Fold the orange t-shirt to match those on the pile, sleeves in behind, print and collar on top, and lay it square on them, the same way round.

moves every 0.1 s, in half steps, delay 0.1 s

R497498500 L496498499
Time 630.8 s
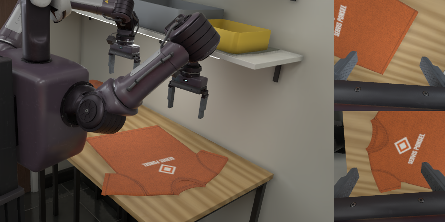C522 R528613539500600500418500558110e519536463 L469606599500600500418500558110e395532576

B498505495
R497498498 B495518483
B491533468
L487498501 B489542459
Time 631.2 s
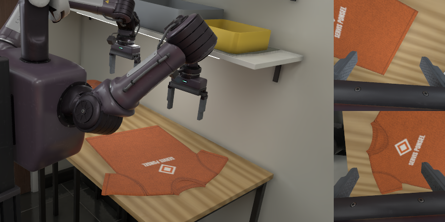C522 R524614535499600500421499562110e511536461 L469606598499600500421499562110e392532579

B489542460
B491533469
B496517484
hold
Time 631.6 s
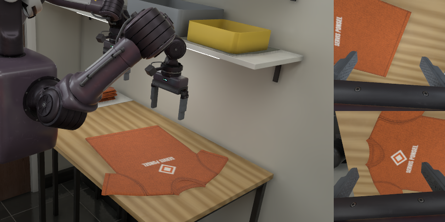C522 R511612531501600500427501569110e494536457 L462606599501600500428501569110e388532586

hold
hold
hold
hold
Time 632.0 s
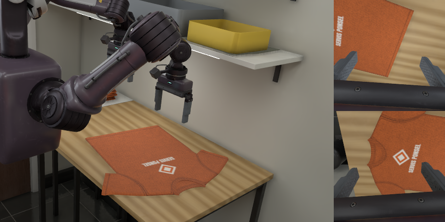C522 R515613530499600500427499569110e495536457 L466606597499600500428499569110e388532586

hold
hold
hold
hold
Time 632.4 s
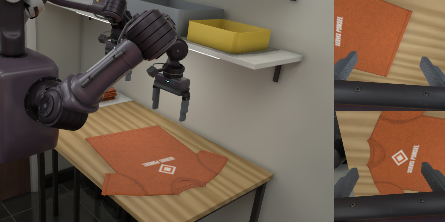C522 R514613530500600500427500569110e495536457 L464606598500600500427500569110e388532586

R497500498 L497500498500502500500
R494500498500498500500 L494502498
R496502499500496500500 L494504501500506500500
R497506498500494500497 L494508501500508500497
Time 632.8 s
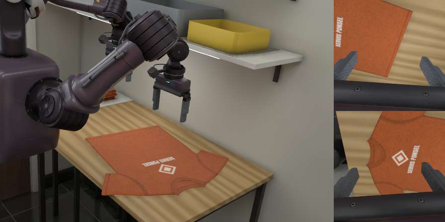C522 R514613530500600500426500568110e495536457 L464607598500600500429500571110e388532586

R498512496500492500500 L494514501500510500500
R498514496500490500495 L494516501500514500495
R495514497501488498500 L494518501500516500500
R493516495501486498500 L492520501501518498500
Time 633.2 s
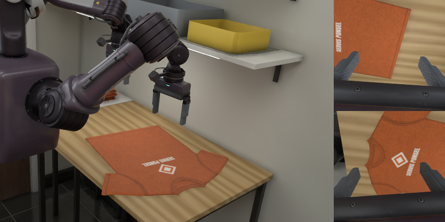C522 R514616529499600500422500563105e496537456 L464610598499600500435500576105e387533587

R495518494500484500500 L492522501501520498500
R497520493500484500495 L492522501500522500495
R497524493500482500500 L492526501500522500500
R496526492500480500497 L493528503498524499497
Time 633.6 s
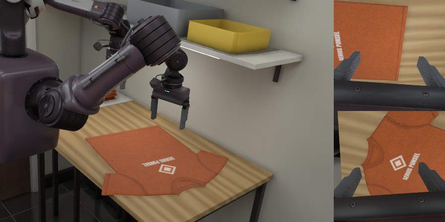C522 R513622528500600500414500551100e497539455 L462616599500600500450499587100e386535590

R496526492500480500500 L490530503498526499500
R495526494500480500497 L490532503500528500497
R496528492501480498500 L489534502500530500500
R496528492501478498496 L489534502500530500496e503516517
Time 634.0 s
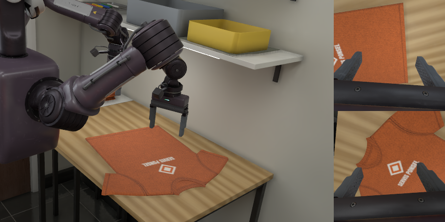C522 R513628526500600500407500537094e499541453 L461623599500600500470500595094e385537593

R494530491500476500500 L490534503500530500500e503518517
R494532491498476499497 L490536503500530500497
R497532490498476499500 L490536503500532500500
R497530490500476500496 L490536503501532498496e503516517
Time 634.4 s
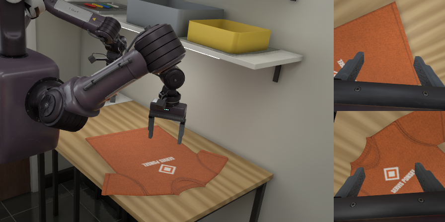C522 R513636525500600500402500519087e500543453 L460631600499600500494500600087e385540596

R495532489500476500500 L489536502501532498500e503524524
R494532491500476500497 L489538502500532500497e505528523
R496532492500476500500 L489538505500532500500e506524516
R497532490501476498496 L489536505500532500496e506522516
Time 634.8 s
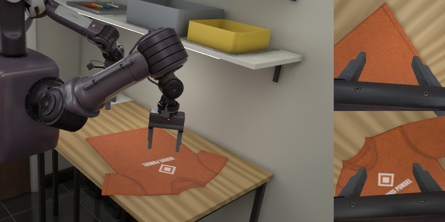C522 R512642523500600500400500503080e502544453 L458639600500600500516500599080e385543599

R494532491501476498500 L489536502500532500500e506522516
R494530491500476500497 L490536500500532500497e506524516
R496530492500476500500 L490536503500532500500e504528518
R497530490500478500497 L492534504500530500497e503530520
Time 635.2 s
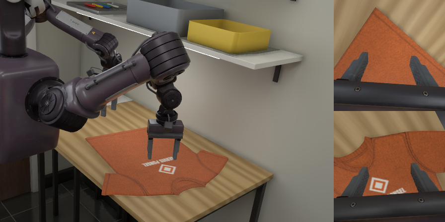C522 R512650521500600500402500482073e504547454 L456648601500600500543500590073e386550604

R497528490500478500500 L490532503500528500500
R496526492500478500497 L490532503500528500497
R496526492500480500500 L492530501501528498500e505520511
R496526492500482500500 L492528501501526498500e501528516
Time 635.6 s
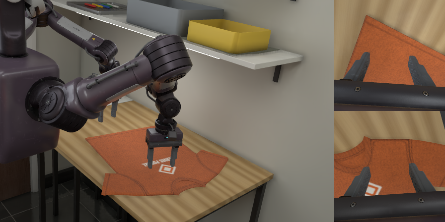C522 R512656519500600500406500467067e505548454 L455655602499600500559500581067e386553606

R496522495501482498500 L492526501500522500500
R496520495501484498496 L492526501500522500496
R496520492500486500500 L493522500500520500500e504520508
R496518492500486500500 L494520501500518500500e501528513
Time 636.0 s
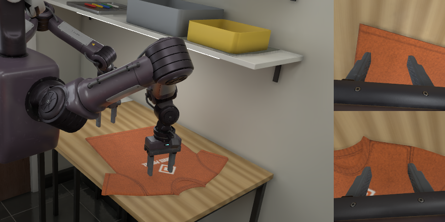C522 R511662518500600500411500454063e506550456 L453662602500600500574500567063e386558609

R498514496500486500500 L493518503500516500500
R498512496500490500497 L493516503500514500497
R496510495500492500500 L494512501500512500500
R495508497500492500500 L496510499500508500500
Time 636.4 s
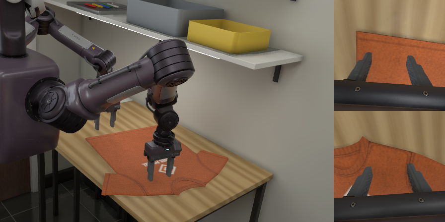C522 R511665517500600500415500447060e507551456 L453665603499600500580500559060e386561610

R497504498 L496506499498506499500
R498502499501498498500 L497502500
L497500500501502498500
hold
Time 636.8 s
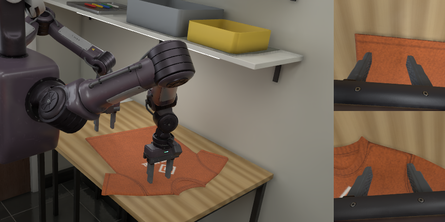C522 R511667517500600500417500444060e507551456 L453666603500600500583500556060e386562610

R498498499
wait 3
R496498499
R496496499 L496498499
hold
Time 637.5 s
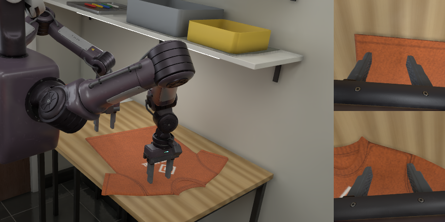C522 R511667517500600501417500444060e507551456 L453667603500600500583500556060e386562610

hold
hold
R498502499 L497502500
R498506499 L497506500
R497510500 L497512500
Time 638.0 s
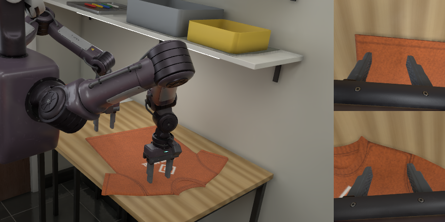C522 R511667517500600501417500444060e507551456 L452667603500600500583500556060e386562610

R497514500 L497516500e508520506
R497520500 L497518500e506526509
R497522500 L496522499e507528507
R497522500 L497522500500500500500
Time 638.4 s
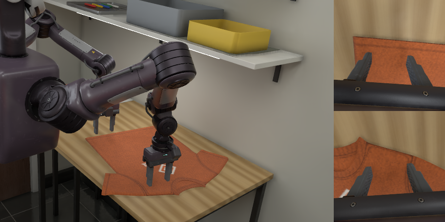C522 R511670517500600501417500444060e508552458 L452670603500600500583500556060e386565612

R497520500 L497520500
R497518500 L498520499
R497516500 L497518500
R497512500 L497512500
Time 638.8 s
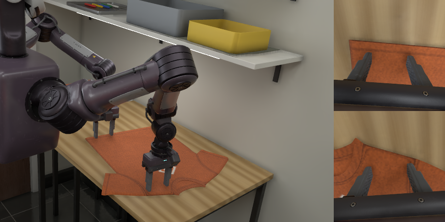C522 R511675517500600500417500444060e510555461 L452675603500600500583500556060e387569613

R497506500 L497506500
L497502500
hold
hold
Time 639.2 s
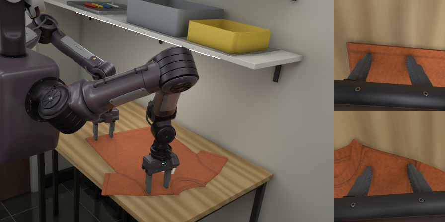C522 R510677517500600501417501444060e511556462 L452677604500600500583500556060e388570613

R498502499 L498502499
R498504499 L498504499
hold
hold
R497502500500500500494 L498504499500500500494
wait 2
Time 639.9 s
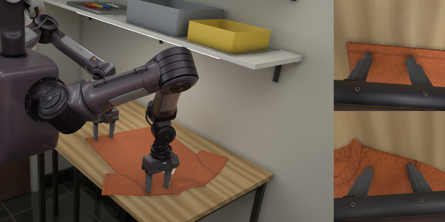C522 R510677517500600501417500444060e511556462 L452677604500600500583500556060e388570613

R498502499
hold
hold
R498502499500500500494 L497504500500500500494
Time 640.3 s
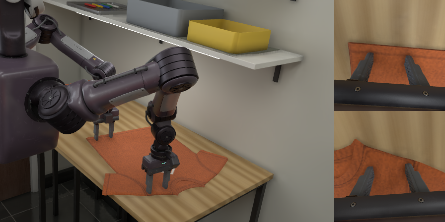C522 R510677517500600501417500444054e511556462 L452677604500600500583500556054e388570613

hold
L497504500500500500497
hold
hold
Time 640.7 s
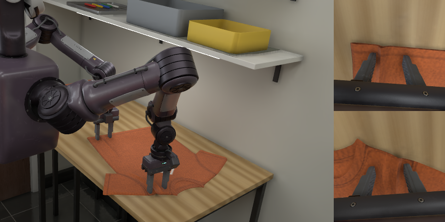C522 R510677517500600501417500444048e511556462 L452677604500600500583500556046e388570613

hold
hold
hold
L497504500500500500503
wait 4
L496504499500500500497
hold
hold
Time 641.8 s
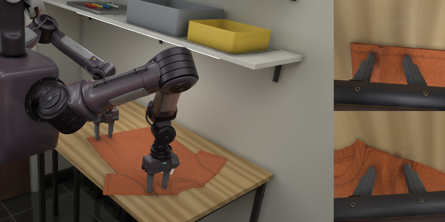C522 R510677517500600501417500444048e511556462 L452677604500600500583500556049e388570613

L497504500500500500509
hold
hold
hold
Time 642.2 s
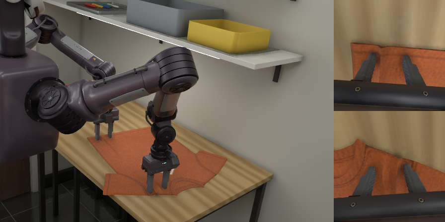C522 R510677517500600501417500444048e511556462 L452677604500600500583500556047e388570613

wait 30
R498502499498500499494 L497504498500500500495
hold
R498502499500500500494 L497504500500500500494
hold
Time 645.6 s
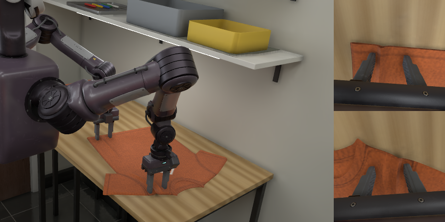C522 R510677517500600500417500444043e511556462 L452677604500600500583500556048e388570613

R498502499500500500497
hold
R498502499500500500496 L497504498500500500494
hold
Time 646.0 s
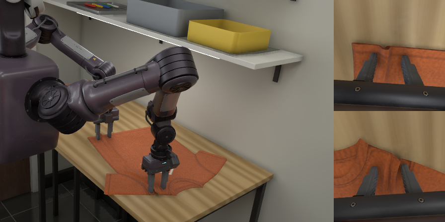C522 R510677517500600500417500444036e511556462 L452677604500600500583500556036e388570613

hold
R500502497500500500494 L497504500500500500494
hold
hold
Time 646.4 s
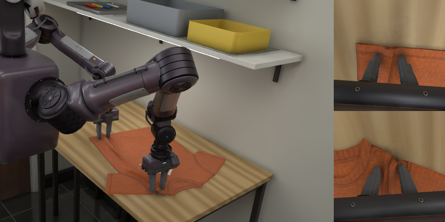C522 R510677517500600501417500444030e511556462 L452677604500600500583500556030e388570613

hold
R498502499498500499494 L497504500500500500494
hold
R498502499500502500497
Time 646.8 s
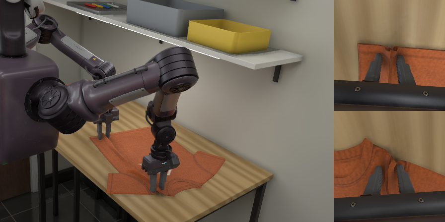C522 R510677517500600500417500444024e511556463 L452677604500600500583500556024e388570613

hold
hold
R498502499500500500496 L497504498500500500494
hold
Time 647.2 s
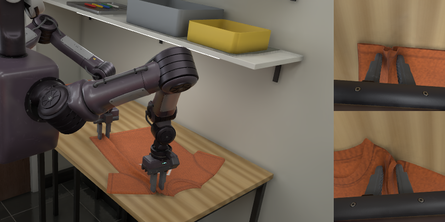C522 R510677517500600501417501444018e511556462 L452677604500600500583500556019e388570613

L497504500500500500497
hold
R498502499498500499494 L497504500500500500496
hold
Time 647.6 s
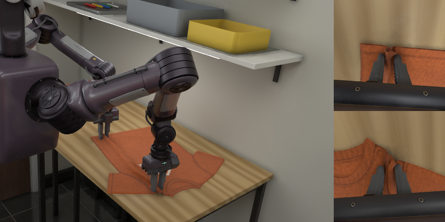C522 R510677517500600501417501444018e511556462 L452677604500600500583500556016e388570613

hold
R500502497500500500494 L497504498500500500494
R500502497500500500494 L497504498500500500494
L497504500
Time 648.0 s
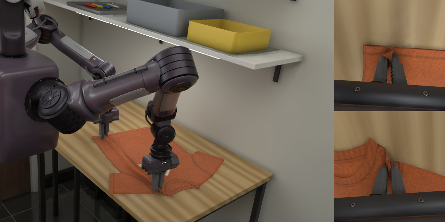C522 R510677517500600500417501444006e511556462 L452677604500600500583500556005e388570613

hold
hold
R498504499499500502490
hold
hold
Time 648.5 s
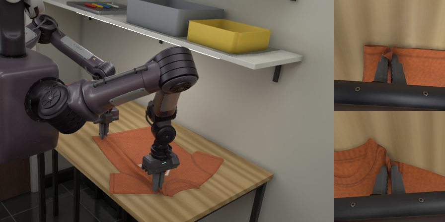C522 R510677517500600500417500444006e511556463 L452677604500600500583500556005e388570613

hold
hold
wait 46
R500500497501500498500 L497500500
R501494498 L499496502501500498500
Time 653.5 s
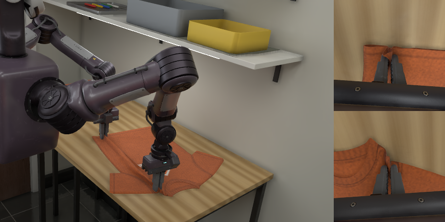C522 R510677517500600500417500444005e511556462 L452677604500600500583500556005e388570613

R503486500502500497500 L502486501502500497500
R502478501502500494500 L503478502503500495500
R503470502502500494500 L502472504503500495500
R507466505503500495500 L504466505503500495500
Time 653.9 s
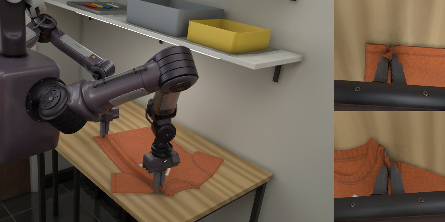C522 R511674518503600502417503444005e509554460 L453674604503600502583497556005e386568613

R508464506505500493500 L507464507505500493500
R508464506506500492500 L508464506506500492500
R508462506506500492500 L508462506506500492500
R509462504503500492500 L508462506505500493500e492480494
